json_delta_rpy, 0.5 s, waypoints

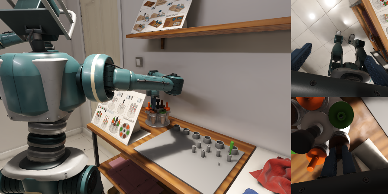R 480 -396 144, 0 0 -100, -95 -32 0, 12. L 309 170 389, 0 0 -100, 0 -100 0, 110. Base. Camera -552 -432 511, 96 8 -28, 8 -100 -1

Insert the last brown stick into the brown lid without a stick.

{"right": {"position": {"x": -0.9, "y": 0.1, "z": 0.0}, "grip": 0.25}}
